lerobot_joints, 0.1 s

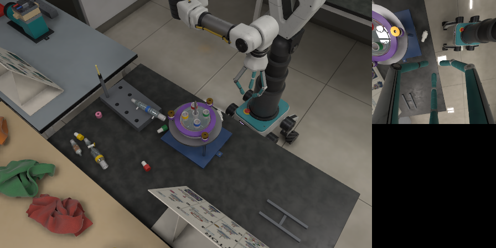R joints 90 10 -81 99 -92 99 122, 394 112 230, 0 0 -100, -84 54 0, 35, tips 0 -24 199, 21 12 200, -21 12 200. Torso joints 333. Base. Camera 1085 527 1130, -37 -43 -82, -74 67 -2
{"j1.pos": 89.8, "j2.pos": 10.1, "j3.pos": -80.6, "j4.pos": 99.4, "j5.pos": -91.6, "j6.pos": 99.3, "j7.pos": 121.8, "grip.pos": 20, "thumb_x.pos": 0.0, "thumb_y.pos": -24.0, "thumb_z.pos": 199.5, "index_x.pos": 20.7, "index_y.pos": 12.0, "index_z.pos": 199.6, "middle_x.pos": -21.2, "middle_y.pos": 12.3, "middle_z.pos": 199.8, "t1.pos": 333.3, "forward.pos": 0.0, "left.pos": 0.0, "turn_left.pos": 0.0}

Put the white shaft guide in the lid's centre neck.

{"j1.pos": 88.5, "j2.pos": 12.9, "j3.pos": -80.6, "j4.pos": 102.7, "j5.pos": -93.3, "j6.pos": 97.2, "j7.pos": 121.4, "grip.pos": 14, "thumb_x.pos": 0.0, "thumb_y.pos": -19.0, "thumb_z.pos": 198.5, "index_x.pos": 13.7, "index_y.pos": 8.0, "index_z.pos": 197.6, "middle_x.pos": -14.2, "middle_y.pos": 8.3, "middle_z.pos": 197.8, "t1.pos": 333.3, "forward.pos": 0.0, "left.pos": -0.1, "turn_left.pos": 0.0}
